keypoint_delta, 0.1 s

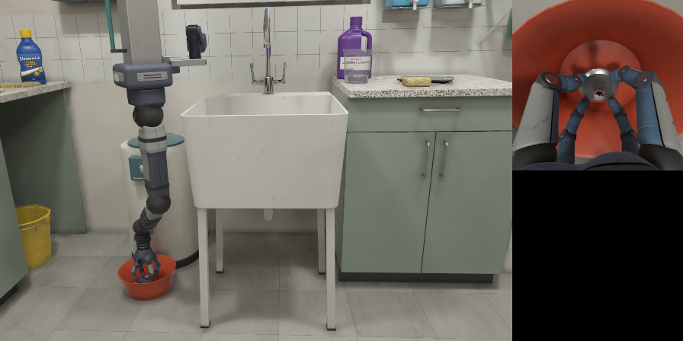R -519 1021 1669, 0 100 0, -62 0 78, 49, tips 0 -31 146, 37 -2 147, 3 34 146, -32 1 146. Base. Camera 1097, -1 30 95, 100 2 0

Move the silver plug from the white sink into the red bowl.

R500519500491499512509499489t500521491i465502484m498468485r529499485 B500500500
